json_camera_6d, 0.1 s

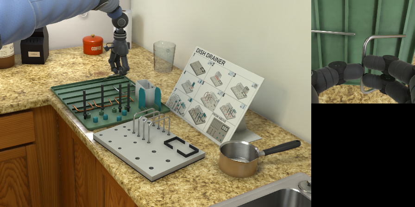R -173 -144 2096, -4 90 43, -52 -39 76, 0, tips 0 -11 158, 15 10 160, -15 10 160. Base. Camera 839, 4 -90 -43
{"arm": {"position": [-0.173, -0.144, 2.096], "rotation": [-0.852, 0.193, -0.486, -0.521, -0.387, 0.761], "gripper": 0.000, "thumb": [0.000, -0.011, 0.158], "index": [0.015, 0.010, 0.160], "middle": [-0.015, 0.010, 0.160]}, "base": [0.000, 0.000, 0.000]}

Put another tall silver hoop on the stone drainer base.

{"arm": {"position": [-0.172, -0.182, 2.074], "rotation": [-0.852, 0.187, -0.489, -0.522, -0.384, 0.762], "gripper": 0.000, "thumb": [0.000, -0.009, 0.157], "index": [0.015, 0.008, 0.159], "middle": [-0.015, 0.008, 0.159]}, "base": [0.000, 0.000, 0.000]}
